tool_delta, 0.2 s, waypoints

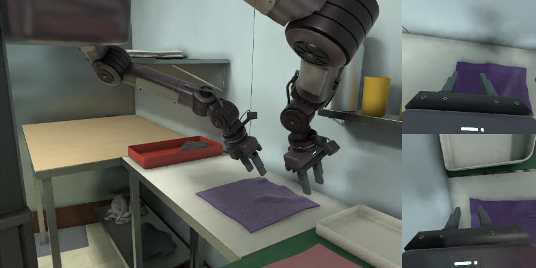R 294 323 774, 32 93 20, -79 38 -49, 40. L 170 337 926, 50 85 19, 50 -10 -86, 50. Base. Camera 388, 0 24 97, 100 0 0

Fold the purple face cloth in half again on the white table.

R500510479498500500500 L495502477504496486490 B500500500
